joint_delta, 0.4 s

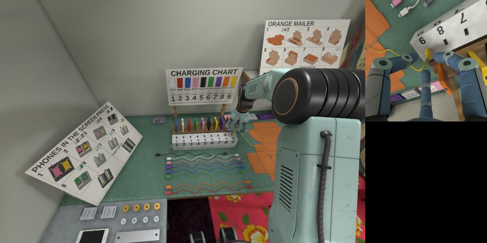R joints 15 29 88 0 52 -41, 514 -157 134, 1 -5 -100, 89 45 -1, 33, tips 0 -24 146, 21 12 146, -21 12 146. Torso joints 244. Base. Camera 55 201 695, 70 -8 -71, -12 -99 0

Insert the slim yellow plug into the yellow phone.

R499497497500507501501t500500500i500500500m500500501 B500500500
